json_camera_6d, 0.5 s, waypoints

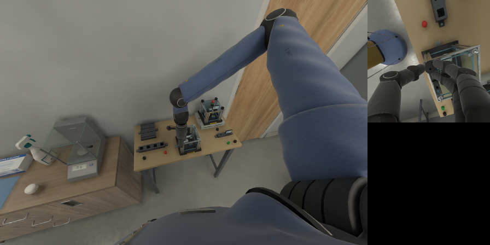R -12 123 820, 1 62 79, 12 -78 61, 16, tips 0 -20 175, 15 19 178, -15 18 177. Base. Head -14 48. Camera 859, 0 -67 -75
{"arm": {"position": [-0.012, 0.123, 0.820], "rotation": [-0.993, -0.091, 0.078, 0.120, -0.782, 0.612], "gripper": 0.016, "thumb": [0.000, -0.020, 0.175], "index": [0.015, 0.019, 0.178], "middle": [-0.015, 0.018, 0.177]}, "base": [0.000, 0.000, 0.000], "head": [-0.250, 0.838]}

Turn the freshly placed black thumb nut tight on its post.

{"arm": {"position": [-0.014, 0.123, 0.820], "rotation": [-0.845, -0.401, 0.353, 0.534, -0.671, 0.515], "gripper": 0.000, "thumb": [0.000, 0.004, 0.164], "index": [0.015, -0.001, 0.170], "middle": [-0.015, 0.000, 0.170]}, "base": [0.000, 0.000, 0.001], "head": [-0.249, 0.838]}
